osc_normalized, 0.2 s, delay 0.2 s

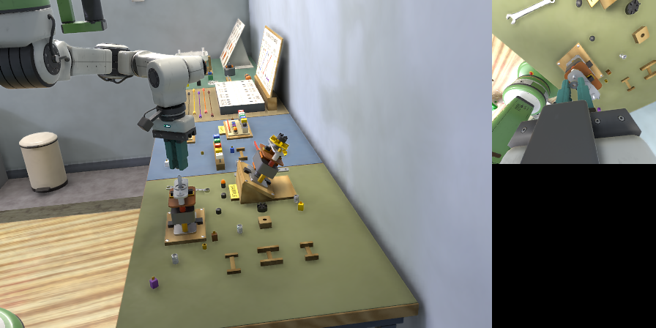R 608 64 162, 0 0 -100, 86 -50 0, 17. Base. Camera 688 -992 608, 8 91 -40, 99 -11 -6

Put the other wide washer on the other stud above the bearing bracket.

[0.000, 0.001, -0.059, 0.007, 0.002, 0.007, 1.00, 0.000, 0.000, 0.000]
